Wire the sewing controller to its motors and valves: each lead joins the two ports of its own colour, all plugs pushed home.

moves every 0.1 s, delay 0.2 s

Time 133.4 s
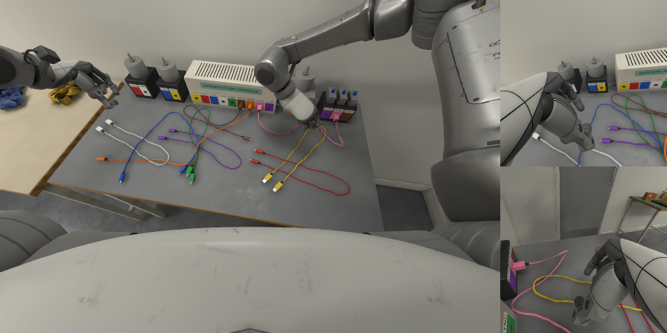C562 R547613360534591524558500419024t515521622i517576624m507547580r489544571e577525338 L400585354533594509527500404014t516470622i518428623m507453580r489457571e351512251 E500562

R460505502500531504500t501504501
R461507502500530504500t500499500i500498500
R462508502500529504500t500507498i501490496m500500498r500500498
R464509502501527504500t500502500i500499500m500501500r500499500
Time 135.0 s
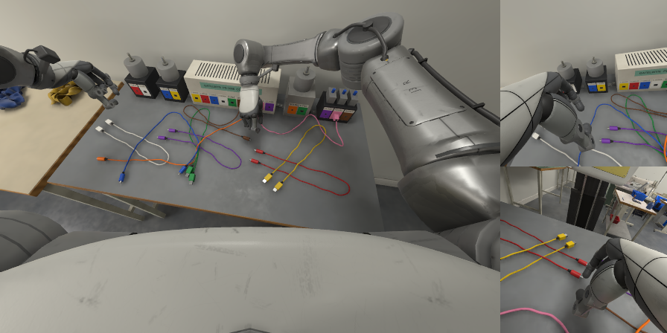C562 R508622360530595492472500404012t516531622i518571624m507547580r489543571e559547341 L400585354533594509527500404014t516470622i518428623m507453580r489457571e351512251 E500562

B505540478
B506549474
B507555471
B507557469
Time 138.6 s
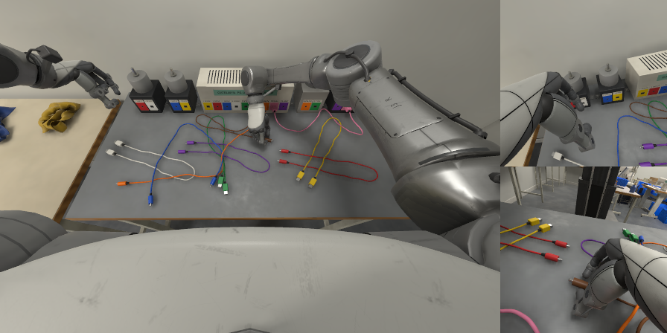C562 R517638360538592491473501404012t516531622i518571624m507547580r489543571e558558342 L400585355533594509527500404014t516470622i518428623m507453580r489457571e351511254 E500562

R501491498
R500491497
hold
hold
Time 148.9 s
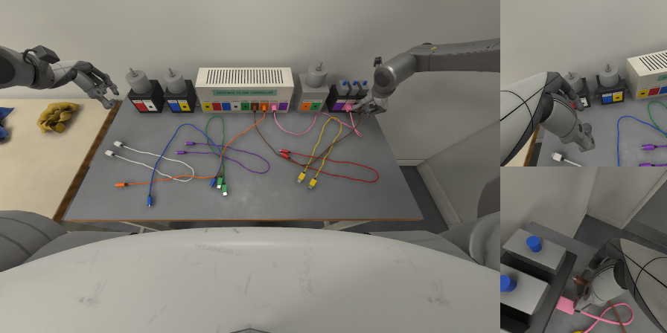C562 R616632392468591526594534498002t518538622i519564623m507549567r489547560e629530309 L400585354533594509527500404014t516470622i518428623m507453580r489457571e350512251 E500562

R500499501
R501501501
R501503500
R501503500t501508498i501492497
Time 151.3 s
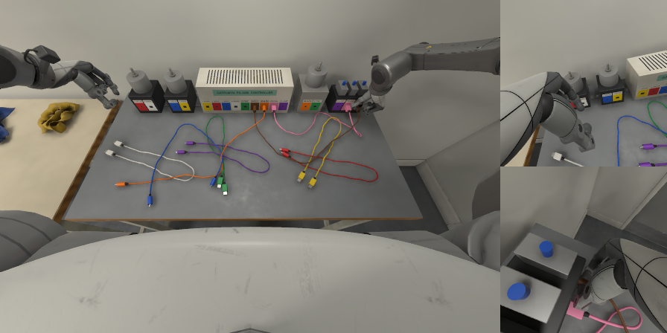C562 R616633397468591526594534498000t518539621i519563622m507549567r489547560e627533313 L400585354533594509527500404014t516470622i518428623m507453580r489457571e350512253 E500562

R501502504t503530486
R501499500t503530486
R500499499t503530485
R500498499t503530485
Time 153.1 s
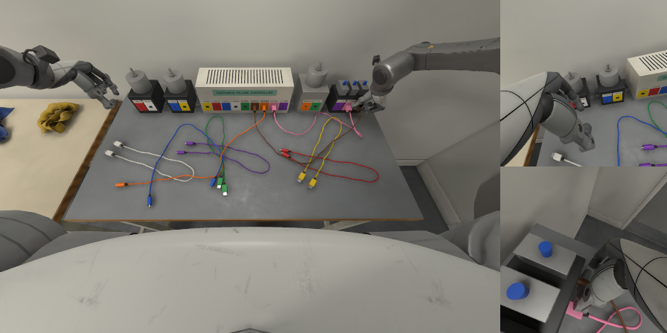C562 R616633395468591526594534498005t517536621i519566623m507549567r489547560e628532311 L400585354533594509527500404014t516470622i518428623m507453580r489457571e350512251 E500562

Ri500502501m500499508r500498507
Rr500499505
Rm500500503
Rr500500502
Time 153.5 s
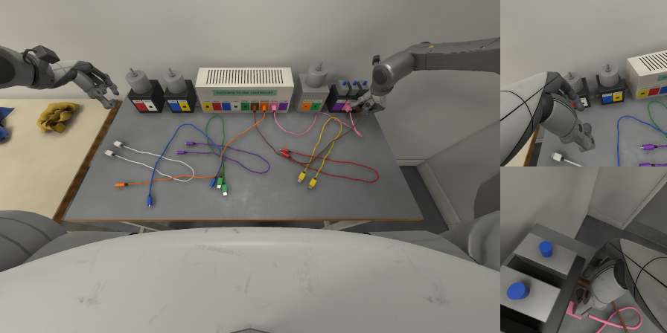C562 R616633395468591526594534498012t516531622i518572624m507547577r489544568e628532311 L400585354533594509527500404014t516470622i518428623m507453580r489457571e350512251 E500562

R500499498t500499501
R501497497
R502494495m500500501
R503489492
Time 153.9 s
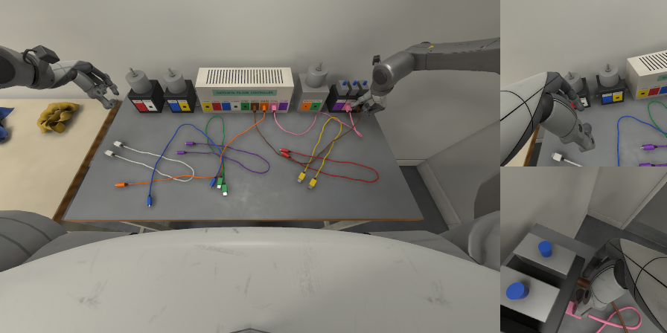C562 R616633395468591526594534498013t516531622i518572624m507547579r489543571e628532311 L400585354533594509527500404014t516470622i518428623m507453580r489457571e350512251 E500562

R505485488
R507481484e508486488
R508478482e509483485
R506479483
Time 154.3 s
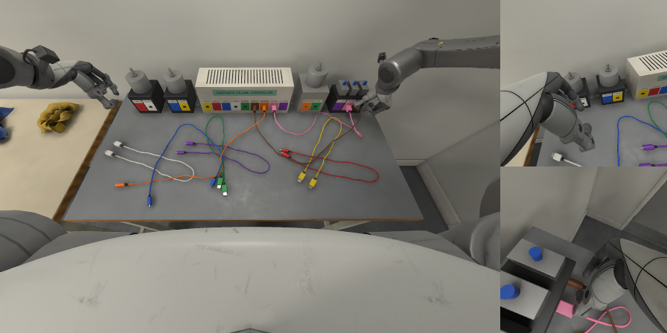C562 R618628391468591526594534498013t516530623i518572624m507547580r489543571e630529308 L400585354533594509527500404014t516470622i518428623m507453580r489457571e350512251 E500562

R505483486
R503491492499500500500
hold
hold
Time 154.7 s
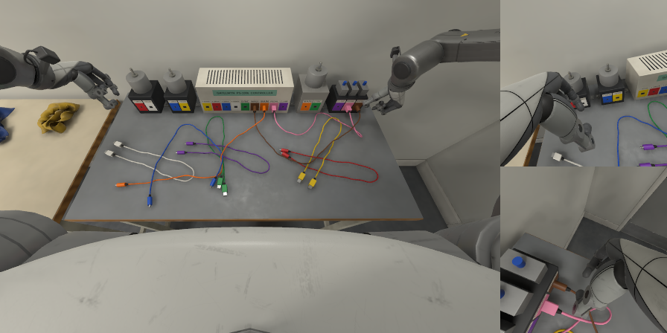C562 R620621386468591526594534498013t516530623i518572624m507547580r489543571e634523301 L400585354533594509527500404014t516470622i518428623m507453580r489457571e350512251 E500562

R500499500
R500496497 L503500499
R497486488 L516505499
R492475477500498500500 L532512500e507491530
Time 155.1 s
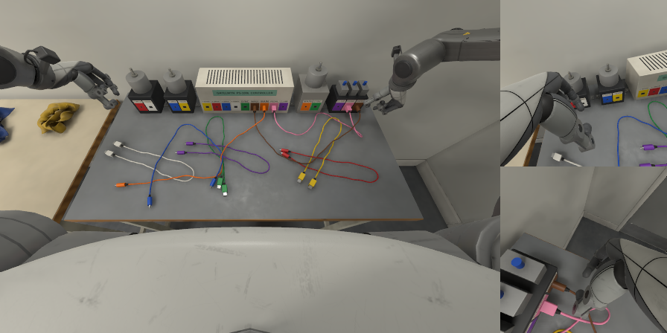C562 R620620385468591525594534498013t516530623i518572624m507547580r489543571e634523300 L400585354533594509527500404014t516470622i518428623m507453580r489457571e350512251 E500562

R487467471501490498500 L547518502e511489546
R483463468502481495500 L557522503500501500500e517488558
R480465471503473494500 L560522504500508500500e522489562
R479469475504468493500 L558522504501517499500e523494557
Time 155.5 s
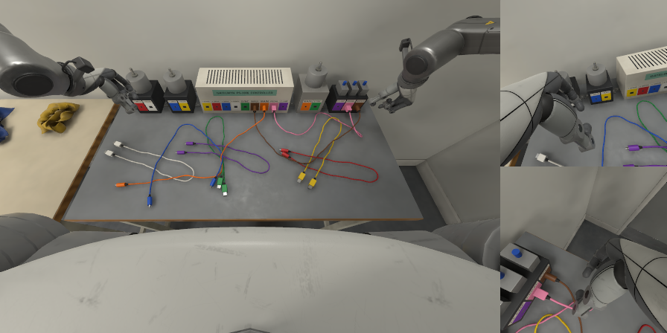C562 R617610376468592524595531507013t516530623i518572624m507547580r489543571e638517293 L414591355533594509527500404014t516470622i518428623m507453580r489457571e353509261 E500562

R480472479505466493500 L552521503500526499500
R481475481506467493500 L546519502500530499500e522500543
R484481484506471495500 L536514502500529498500e517505533
R486485488505476497500 L527510503500525498500e508516523
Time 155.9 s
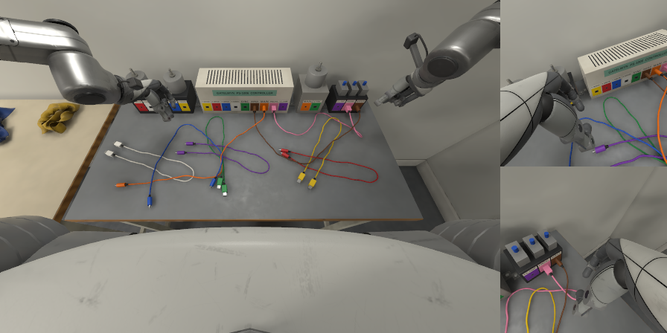C562 R608598366469594516584520550013t516530623i518572624m507547580r489543571e643512278 L438601356535594499499499400014t516470622i518428623m507453580r489457571e361506284 E500562

R488487490504479498500 L522509506501522498500e496533515
R490489492504483499500 L517507505501517498500e491540509
R493492494503487499500 L511505503501513498500e492536505
R495494494503490500500 L509503501501510498500e493534503
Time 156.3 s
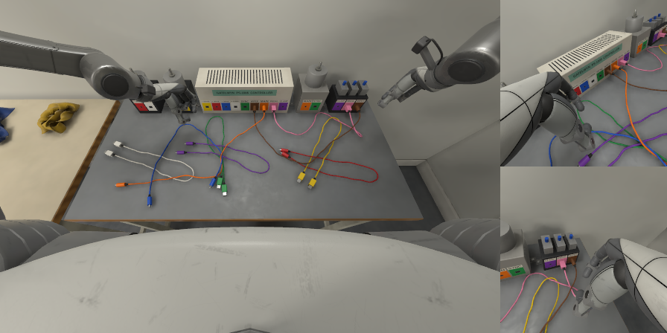C562 R603592361469594512563511577013t516530623i518572624m507547580r489543571e646511267 L450606357533593486464498407014t516470622i518428623m507453580r489457571e365512296 E500562

R496494495503491500500 L511504500501510498500e493541503
R496494495502491500500 L511504500500510498500e489557499
R495494496502491499500 L508503500500509499500e490567497
R495495496503491499500 L504502501500506499500e493564493
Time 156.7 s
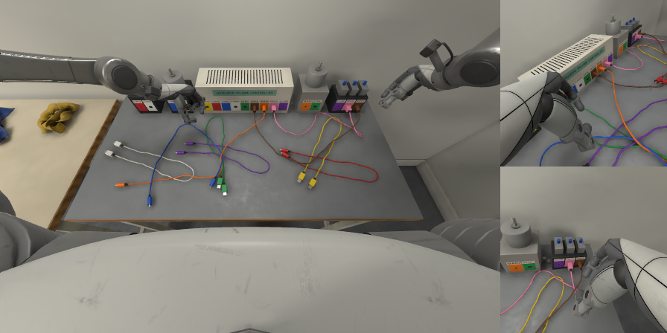C562 R601589360469594511551507586013t516530623i518572624m507547580r489543571e647512262 L454608358532593481450499413014t516470622i518428623m507453580r489457571e362526297 E500562

R496496496502494500500 L501500501501503499500e497541495
L500499499e500520498
hold
hold
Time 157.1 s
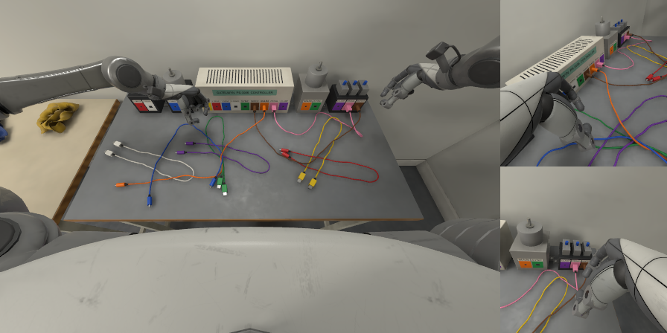C562 R599587358468594510542504591013t516530623i518572624m507547580r489543571e648512258 L456608358531593479443500418014t516470622i518428623m507453580r489457571e359549295 E500562

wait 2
L499499500
R499499498
L499499499e501504501
L499499499e501504501
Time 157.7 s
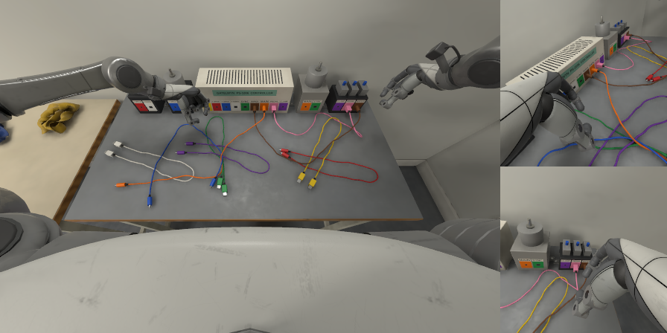C562 R599588358468594510542505591013t516530623i518572624m507547580r489543571e648513258 L456609358531593479443500418014t516470622i518428623m507453580r489457571e359551295 E500562

Le501503501
hold
hold
hold
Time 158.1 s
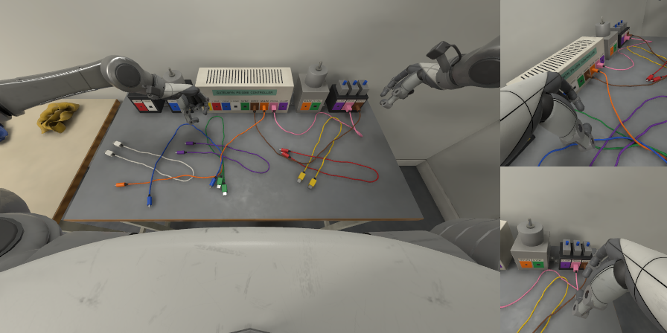C562 R599588358468594510542505591013t516530623i518572624m507547580r489543571e648513258 L456608358531593479443500418014t516470622i518428623m507453580r489457571e359551295 E500562

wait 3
B499501501
B495506503
B487515507
B477524512
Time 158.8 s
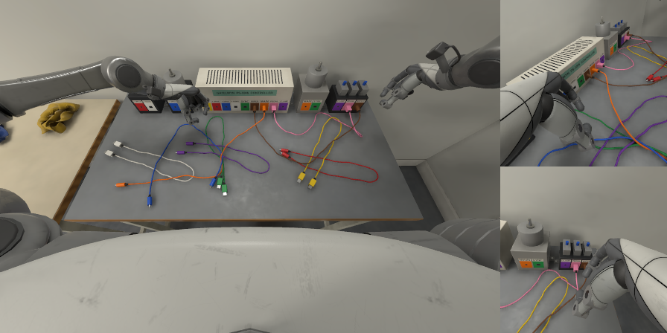C562 R599588358468594510542505591013t516530623i518572624m507547580r489543571e648513258 L456609358531593479443500418014t516470622i518428623m507453580r489457571e359551295 E500562

B469532516
B463539520
B458544522
B455547524
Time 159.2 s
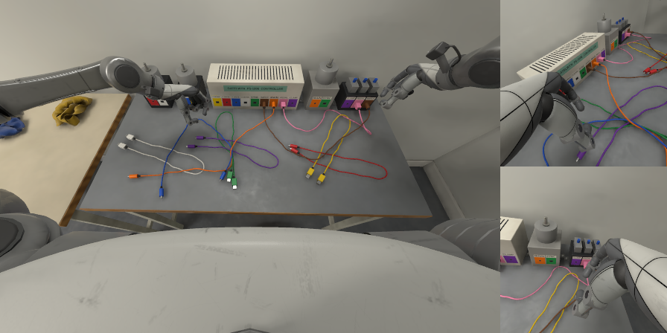C562 R599588357468594510542505591013t516530623i518572624m507547580r489543571e647512257 L455609357531593479443500418014t516470622i518428623m507453580r489457571e358551293 E500562

B454548524
B455547524
B458544522
B462540520
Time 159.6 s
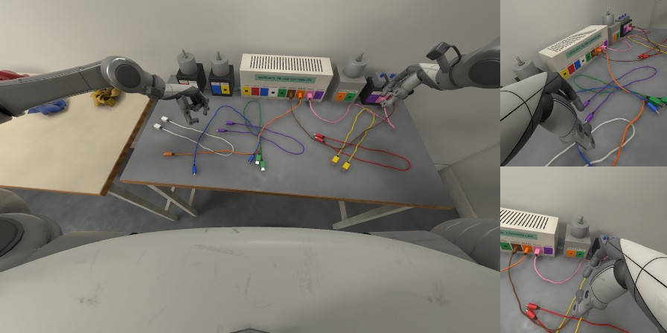C562 R599588358468594510542505591013t516530623i518572624m507547580r489543571e648513258 L456609358531593479443500418014t516470622i518428623m507453580r489457571e359551294 E500562

B468534517
B476526514
R502501500 B484517509
hold
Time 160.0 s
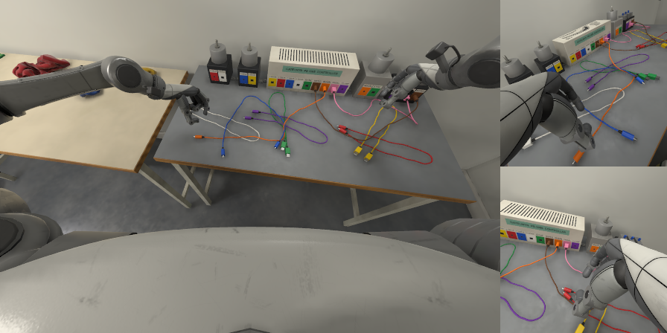C562 R600587358468594510542504591013t516530623i518572624m507547580r489543571e649513259 L456609359531593479443501418014t516470622i518428623m507453580r489457571e360551295 E500562

hold
hold
hold
hold
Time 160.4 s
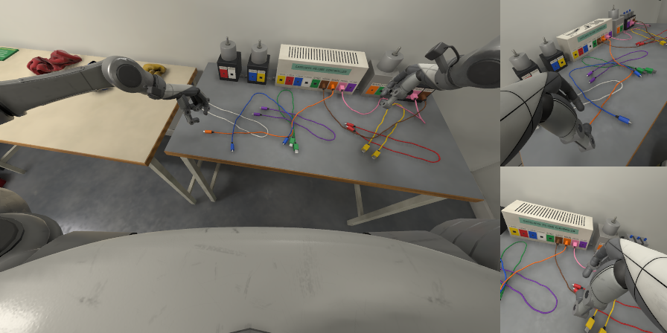C562 R600588359468594510542504591013t516530623i518572624m507547580r489543571e649513259 L456609359531593479443500418014t516470622i518428623m507453580r489457571e360552296 E500562

hold
hold
hold
hold
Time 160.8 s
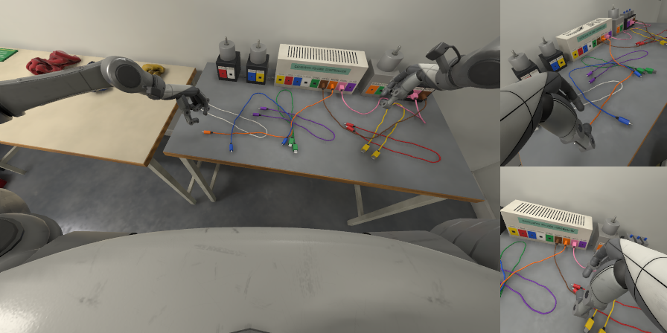C562 R599588358468594510542505591013t516530623i518572624m507547580r489543571e648513258 L456609358531593479443500418014t516470622i518428623m507453580r489457571e359551295 E500562

L501500500
L504501504502499500500
L510505512504497499500e508501512
L520509521507495498500e514497521
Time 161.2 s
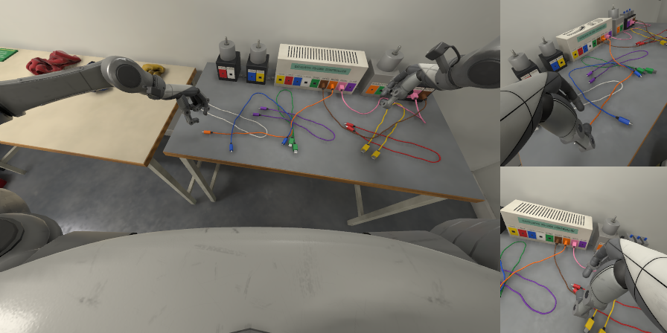C562 R599588358468594510542505591013t516530623i518572624m507547580r489543571e648513258 L456609358531593479443500418014t516470622i518428623m507453580r489457571e359551295 E500562

L530512529510494496500e521496529
L540512533513495495500e527493535
L548509533516498493500e536489541
L555506527518504490500e542484543
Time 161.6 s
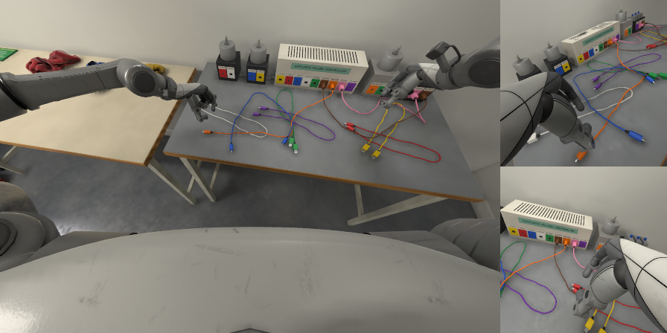C562 R599588358468594510542505591013t516530623i518572624m507547580r489543571e648513258 L464612367534593489448509415014t516470622i518428623m507453580r489457571e364550303 E500562

L558503516518511489500e548476544
L557502502515519489500e555469542
L550503487511526492500
L535506474505532497500e561460531
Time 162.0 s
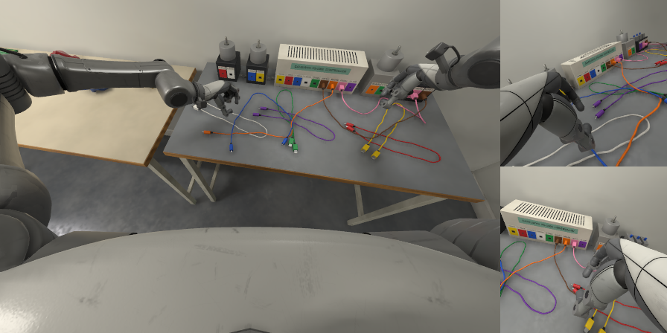C562 R599588358468594510542505591013t516530623i518572624m507547580r489543571e648513258 L486616380546588508447535422014t516470622i518428623m507453580r489457571e381544319 E500562

L515508468499535503500e563453524
L493509467493536511500e563452517
L475508471490532518500e559455510
L462502479489527522500e553459504
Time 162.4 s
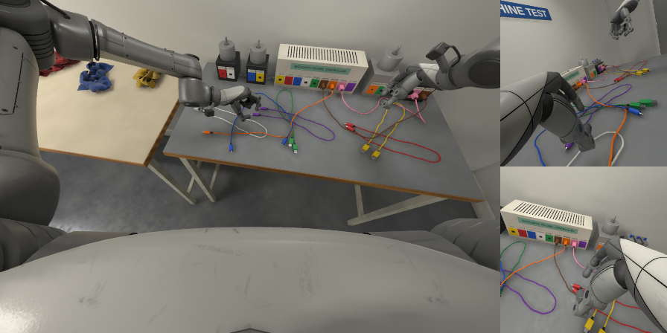C562 R599588358468594510542505591013t516530623i518572624m507547580r489543571e648513258 L502618371553585493423544454014t516470622i518428623m507453580r489457571e404528332 E500562

L457497487490521523500e545468501
L461493493492515521500
L471493497495509516500
L484494499497505510500
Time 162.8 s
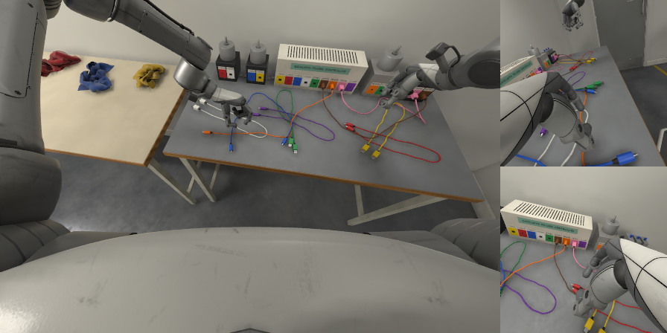C562 R599588358468594510542505591013t516530623i518572624m507547580r489543571e648513258 L487621360520592465402516485014t516470622i518428623m507453580r489457571e423512334 E500562

L493497499
hold
hold
L500500499
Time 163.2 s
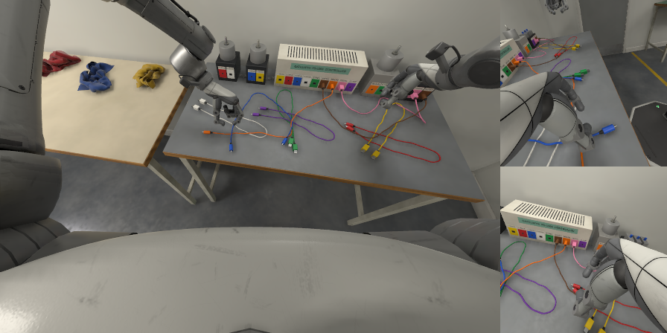C562 R599588358468594510542505591013t516530623i518572624m507547580r489543571e648513258 L478618359502591459400500494014t516470622i518428623m507453580r489457571e430506334 E500562

hold
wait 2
L499500498
hold
hold
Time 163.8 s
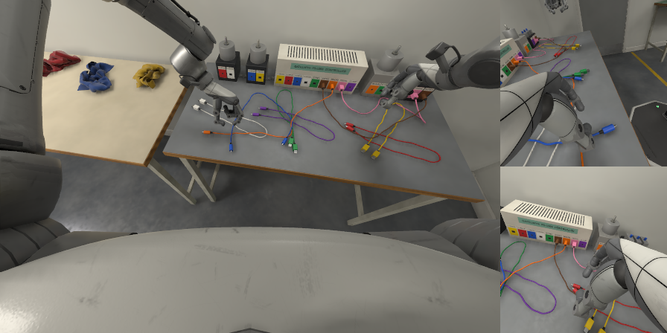C562 R599588358468594510542505591013t516530623i518572624m507547580r489543571e648513258 L478619359502591459400500494014t516470622i518428623m507453580r489457571e431506334 E500562

hold
L500511487500499500500
L501524476501497499500
L501533474501497499500
L500535479500497500500
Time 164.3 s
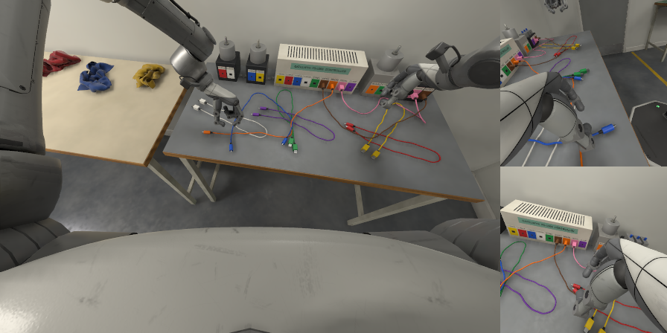C562 R599588358468594510542505591013t516530623i518572624m507547580r489543571e648513258 L479620358502591459400500493014t516470622i518428623m507453580r489457571e430507334 E500562

L500533485
L500529491
L500522495
L499515497
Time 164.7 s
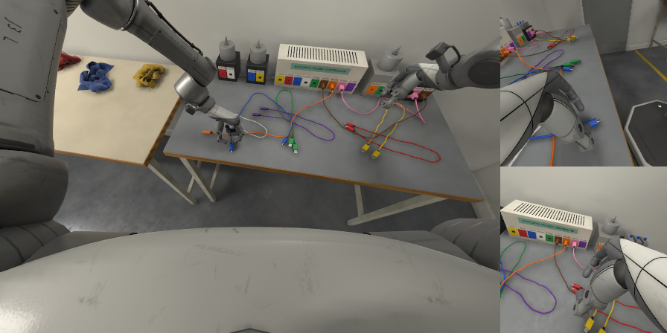C562 R599588358468594510542505591013t516530623i518572624m507547580r489543571e648513258 L479635349504591459401500489014t516470622i518428623m507453580r489457571e428515336 E500562

L499507498
Lt500499500
Lt500494499i501506499m500500499r500500499
Lt501488497i502511496m500500496r500500497
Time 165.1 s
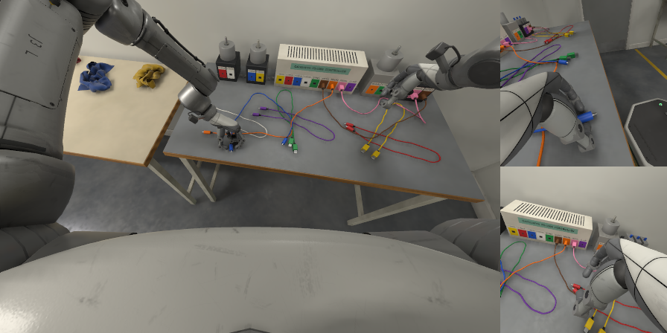C562 R599588358468594510542505591013t516530623i518572624m507547580r489543571e648513258 L480641348504591459401500489014t516470622i518428623m507453580r489457571e428521338 E500562

Lt501484496i503516494
L499502499t501486496i502512495m500500497r500500497
Lt500489498i501509497m500500497r500500497
Lt500489498m500500497r500500497
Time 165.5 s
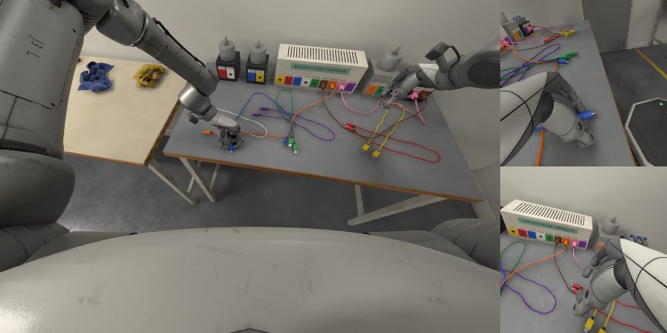C562 R599588358468594510542505591013t516530623i518572624m507547580r489543571e648513258 L479642348504591459401500489002t518463619i519436620m507453577r489456568e428521338 E500562

Lt500489498i501510497m500500497r500499497
Lt501489497i502510496m500500497r500499497
Lt501488497i502511496m500500497r500499497
Lt501488497m500500497r500499497
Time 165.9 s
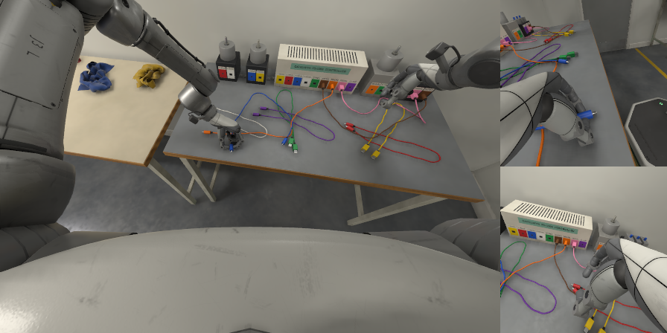C562 R599588358468594510542505591013t516530623i518572624m507547580r489543571e648513258 L480642348504591460401500489001t518462620i519436621m507453573r489456565e429521338 E500562

L499501499t501488497m500500497
L499496499t501487496i502511495m500499498r500499498
L499488499t501487496m500499498r500499499
L499477499t500490497i501510496r500499499
